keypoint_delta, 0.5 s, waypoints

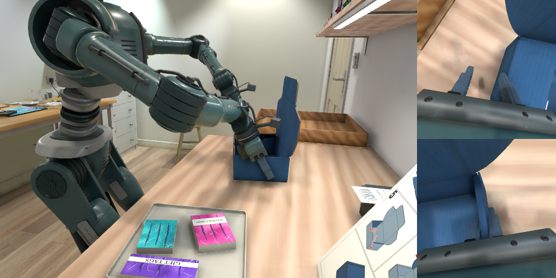R 181 321 758, 50 86 -3, -3 -2 -100, 10. L 156 259 1031, 50 87 5, 5 4 -100, 51. Base. Camera 345, 1 28 96, 100 -2 0

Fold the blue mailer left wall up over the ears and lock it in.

R476511518507496497509497517 L470508527504492479512499488 B500500500
